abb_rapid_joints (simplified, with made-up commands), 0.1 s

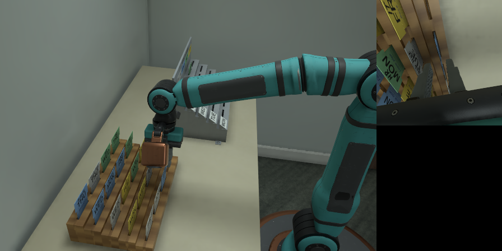R joints 5 -5 113 8 73 -94, 595 -20 126, 0 13 -99, -100 6 1, 24. Base. Camera 473 739 812, 5 -82 -58, -99 -9 4
MoveAbsJ [5.2,-4.5,112.5,7.8,72.6,-94.3], v10, fine, tool0;
g_MoveTo 24.4;
Set_base [0.0,0.0,0.0];

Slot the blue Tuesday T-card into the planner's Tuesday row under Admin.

MoveAbsJ [5.2,-4.2,113.3,7.8,71.4,-94.5], v40, fine, tool0;
Set_base [0.0,0.2,0.0];
